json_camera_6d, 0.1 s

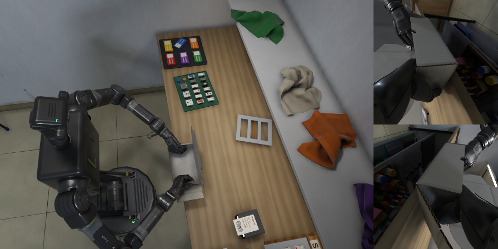R 17 334 1413, 80 13 59, -19 -87 45, 0, tips 13 41 124, 21 54 125, 3 53 125, -13 52 121, -28 50 110. L -31 147 1521, 65 23 72, -21 -86 47, 6, tips 13 -36 124, 21 -57 125, 5 -57 125, -13 -58 121, -28 -58 109. Base. Camera 2234, 3 -47 -88
{"right": {"position": [0.017, 0.334, 1.413], "rotation": [-0.575, 0.474, 0.667, -0.189, -0.870, 0.454], "gripper": 0.000, "thumb": [0.013, 0.041, 0.124], "index": [0.021, 0.054, 0.125], "middle": [0.003, 0.053, 0.125], "ring": [-0.013, 0.052, 0.121], "little": [-0.028, 0.050, 0.110]}, "left": {"position": [-0.031, 0.147, 1.521], "rotation": [-0.727, 0.456, 0.513, -0.207, -0.858, 0.469], "gripper": 0.006, "thumb": [0.013, -0.036, 0.124], "index": [0.021, -0.057, 0.125], "middle": [0.005, -0.057, 0.125], "ring": [-0.013, -0.058, 0.121], "little": [-0.028, -0.058, 0.109]}, "base": [0.000, 0.000, 0.000]}

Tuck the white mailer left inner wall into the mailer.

{"right": {"position": [0.017, 0.341, 1.422], "rotation": [-0.574, 0.479, 0.664, -0.194, -0.867, 0.458], "gripper": 0.000, "thumb": [0.019, 0.073, 0.107], "index": [0.020, 0.038, 0.118], "middle": [0.005, 0.042, 0.120], "ring": [-0.012, 0.049, 0.120], "little": [-0.028, 0.051, 0.109]}, "left": {"position": [-0.034, 0.154, 1.545], "rotation": [-0.705, 0.449, 0.549, -0.189, -0.865, 0.465], "gripper": 0.000, "thumb": [0.016, -0.044, 0.122], "index": [0.021, -0.057, 0.124], "middle": [0.005, -0.056, 0.124], "ring": [-0.012, -0.057, 0.121], "little": [-0.028, -0.058, 0.109]}, "base": [0.000, 0.000, 0.000]}
